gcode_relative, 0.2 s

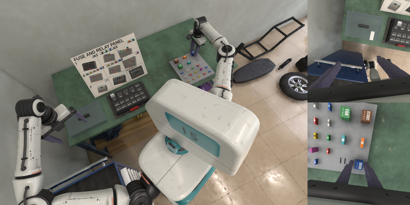R 455 -661 881, 0 0 -100, 95 -32 0, 41. L 468 283 1116, 0 0 -100, 0 -100 0, 128. Base. Camera 25 133 1822, 34 -27 -90, -71 -70 -5

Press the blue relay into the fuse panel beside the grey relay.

T1 G91 G1 X0.3 Y-0.7 Z-5.2
